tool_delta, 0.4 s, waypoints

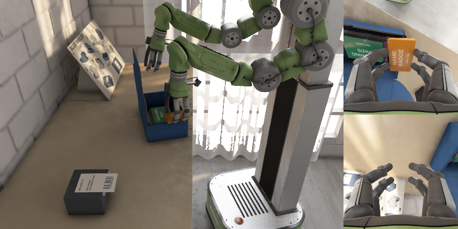R -110 614 1350, -30 95 -8, 24 0 -97, 34, tips 18 -25 146, 18 25 146, -18 25 147, -18 -24 147. L 3 642 978, -8 100 -4, 36 -1 -93, 49, tips 19 33 146, 18 -32 146, -18 -32 146, -18 33 146. Base. Camera 754, -1 55 84, 100 2 0

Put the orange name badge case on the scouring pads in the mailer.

R501499500500500500501t500500500i500500500m500500499r500500499 L500380500502500517485t500487497i500520495m500521494r500479494 B500500500
